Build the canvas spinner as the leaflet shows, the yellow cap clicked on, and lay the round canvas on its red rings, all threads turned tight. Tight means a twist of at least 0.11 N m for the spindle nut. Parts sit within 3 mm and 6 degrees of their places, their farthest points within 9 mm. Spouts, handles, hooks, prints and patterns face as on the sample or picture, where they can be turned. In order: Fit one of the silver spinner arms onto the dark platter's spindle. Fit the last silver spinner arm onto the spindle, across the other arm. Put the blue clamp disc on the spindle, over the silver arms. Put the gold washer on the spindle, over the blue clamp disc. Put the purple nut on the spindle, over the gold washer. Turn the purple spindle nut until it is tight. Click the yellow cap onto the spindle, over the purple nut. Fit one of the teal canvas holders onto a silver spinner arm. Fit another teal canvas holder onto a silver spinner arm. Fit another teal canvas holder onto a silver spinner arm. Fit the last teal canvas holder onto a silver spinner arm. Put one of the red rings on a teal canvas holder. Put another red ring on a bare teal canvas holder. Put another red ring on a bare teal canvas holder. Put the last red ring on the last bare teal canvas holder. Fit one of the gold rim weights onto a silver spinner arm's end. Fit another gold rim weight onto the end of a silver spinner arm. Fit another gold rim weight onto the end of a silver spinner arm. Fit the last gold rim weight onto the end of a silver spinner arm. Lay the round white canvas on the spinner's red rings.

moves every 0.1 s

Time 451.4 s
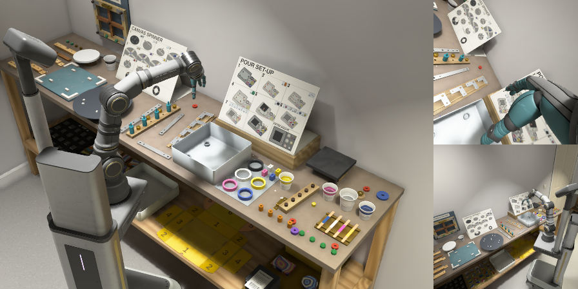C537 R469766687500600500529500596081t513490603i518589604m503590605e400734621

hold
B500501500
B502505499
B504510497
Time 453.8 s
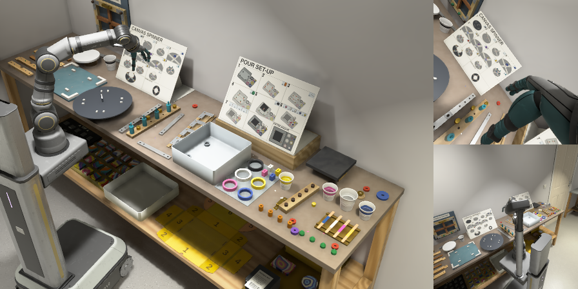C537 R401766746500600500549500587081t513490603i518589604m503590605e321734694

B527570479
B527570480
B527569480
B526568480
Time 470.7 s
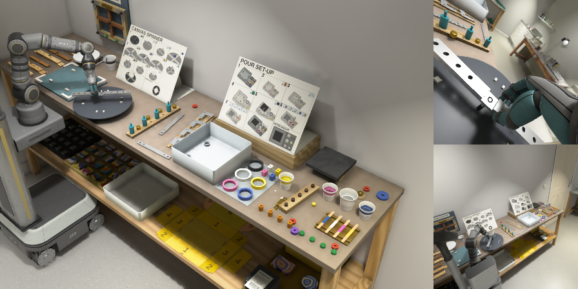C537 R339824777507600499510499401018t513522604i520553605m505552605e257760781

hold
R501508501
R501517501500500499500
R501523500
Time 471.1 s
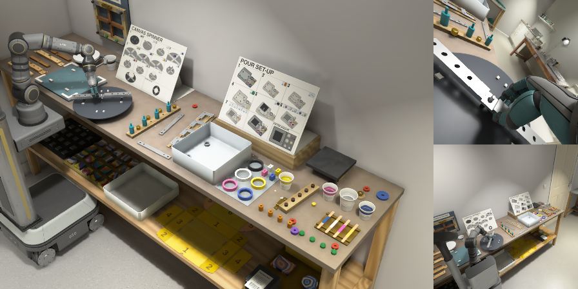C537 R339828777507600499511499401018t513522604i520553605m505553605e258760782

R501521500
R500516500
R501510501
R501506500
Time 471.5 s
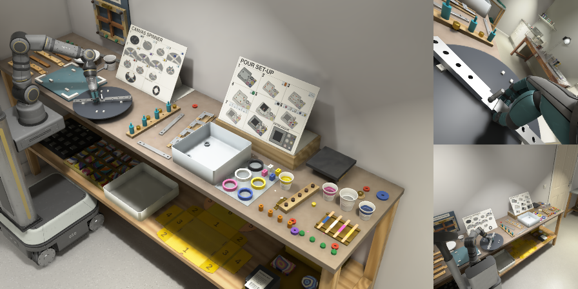C537 R339833777508600499510498401018t513522604i520553605m505552605e259760784

R501504500
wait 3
R501501501t501515496i499493498m500494498
Rt500501500i500499500m500499500
Rt500499500i500501500m500501500
Rt500499500i500501500m500502500
Rt500498500i500502500m500502500
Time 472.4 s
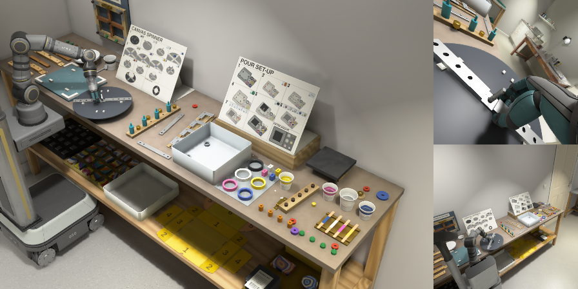C537 R339834777508600499510499401021t513520605i520554605m505554605e259760785

R500502500t500497500i500503500m500503500
Rt500494500i500506500m500508500
Rm500509501
Rm500508501
Rm500506501
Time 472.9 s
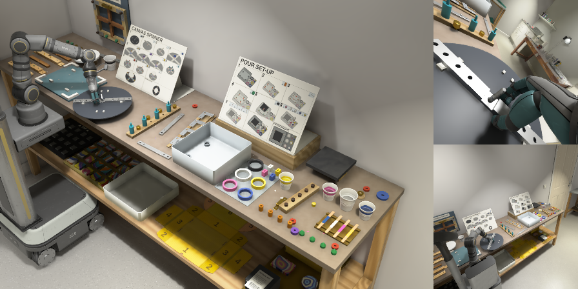C537 R339834777508600500510499401031t513517604i520560605m505560605e259760784

Ri500501500
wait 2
R500487503500498500500
R500473507500496501500t500497500i500502500m500504501
R499467518500490501500t500499500m500501500
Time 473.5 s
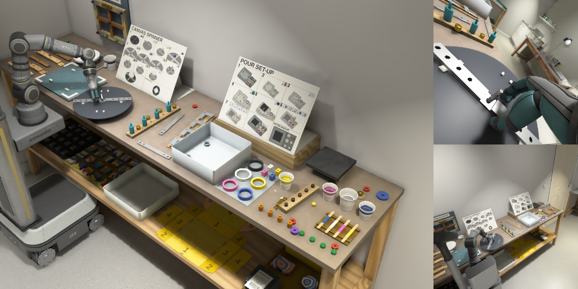C537 R339832778508600500512499401036t512515604i520562606m505565605e258760783

R497473528500484501500t500501500i500501500m500498500
R497483536500479501500
R496491537500478501500m500498500
R497497538500478501500t500501500
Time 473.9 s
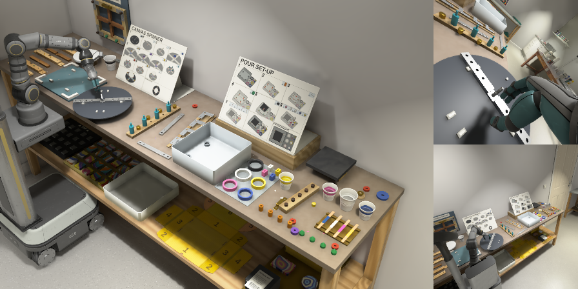C537 R338823788507600501532499405036t513515604i520563606m505564605e254760778

R497499538500478500500
R497499538500477500500
R496499537500478501500
R496499537500478501500
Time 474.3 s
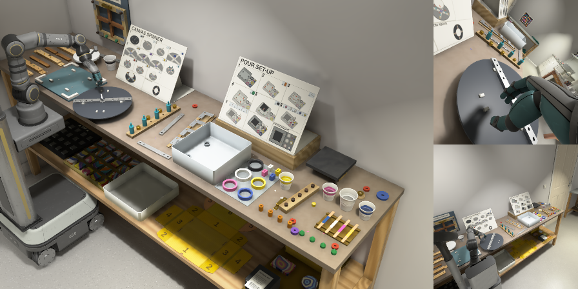C537 R336822803506600502560499420036t513515604i520563606m505564605e253760776

R497500538500478501500
R497499538500478501500
R497499538500478501500
R496499537500478501500
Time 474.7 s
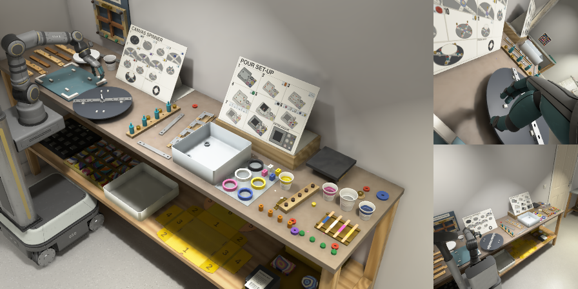C537 R334822817504600503580499440036t513515604i520563606m505564605e253760777

R496500537500478500500
R497499537500478500500
R497499538500478500500
R497499538500478501500
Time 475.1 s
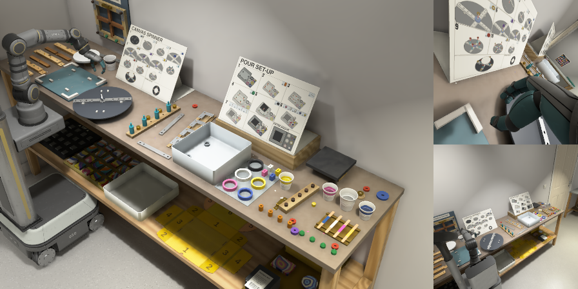C537 R332822831502600503594499465036t513515604i520563606m505564605e254760779

R497500538500478500500
R497499537499477500500
R496499537499477500500
R496499537500478500500
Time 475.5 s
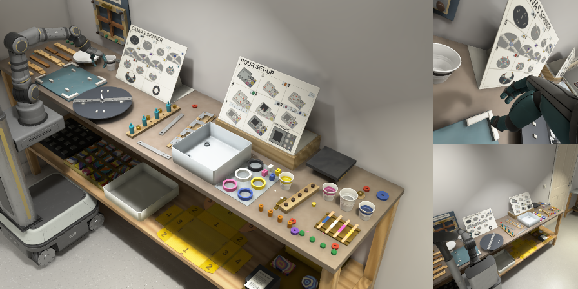C537 R331821845501600502600499493036t513515604i520563606m505564605e255760783

R497499538500478500500
R497499538500478500500
R497499537500478500500
R496500537500478500500
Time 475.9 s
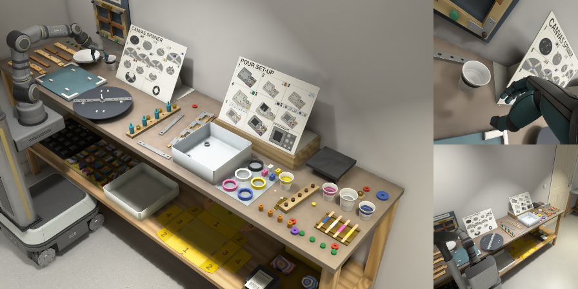C537 R329821859500600502598499521036t513515604i520563606m505564605e256760789

R497499537500478500500
R497499538500478500500
R497499537500478500500
R497499537500478500500
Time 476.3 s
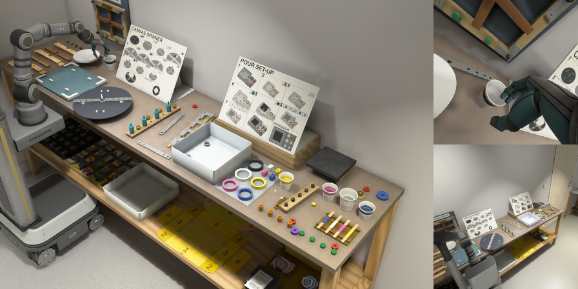C537 R327821873500600501588499547036t513515604i520563606m505564605e258762796

R496499537499478500500
R497500537499478500500
R496500537500478500500
R497501536500478500500
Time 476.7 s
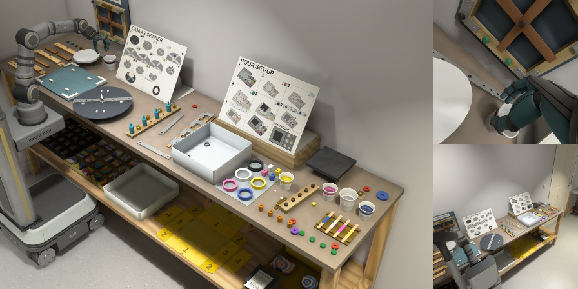C537 R326821886500600500572500570035t513515604i520563606m505564605e261764804

R497501534500479499500
R498504527500483499500
R498505519501488500500
R499504510
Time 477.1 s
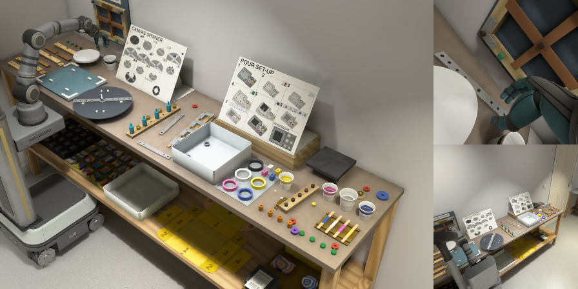C537 R324822897501600499554500584035t513515604i520563606m505564605e266768811

hold
hold
R501500500500500500500
hold
hold
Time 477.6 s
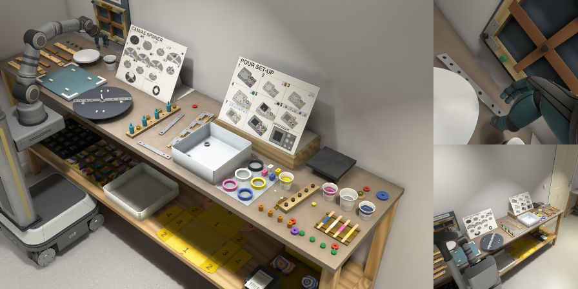C537 R324823898500600500553500585035t513515604i520563606m505564605e267769811

R505509504
R509519509
R511531515e508514519
R510534517
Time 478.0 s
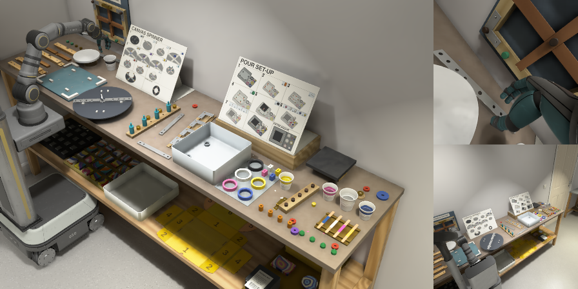C537 R327829901500600500553500585035t513515604i520563606m505564605e269771815

R507530516
R505522512
R503512507
hold
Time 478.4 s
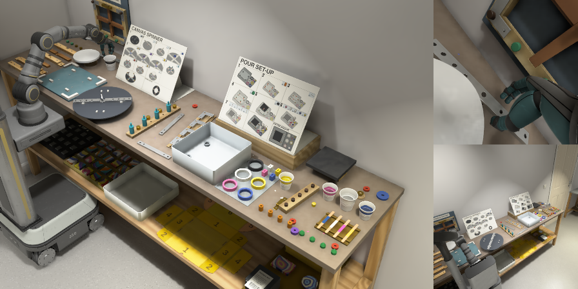C537 R328838906500600500553500585035t513515604i520563606m505564605e271776821

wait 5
R500499499
hold
hold
hold
R499504506
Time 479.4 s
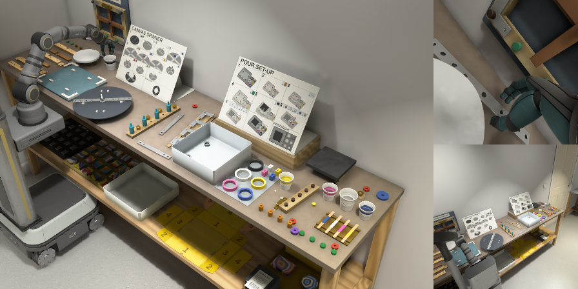C537 R328838906500600500553500585035t513515604i520563606m505564605e271776820

R498509511
R498512511
R499512505
R500511501
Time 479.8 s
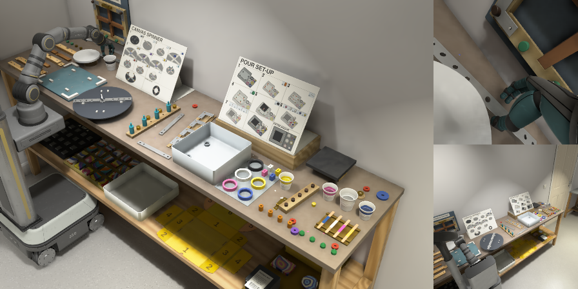C537 R328841909500600500553500585035t513515604i520563606m505564605e272779823

R500511500
R500508500
hold
hold
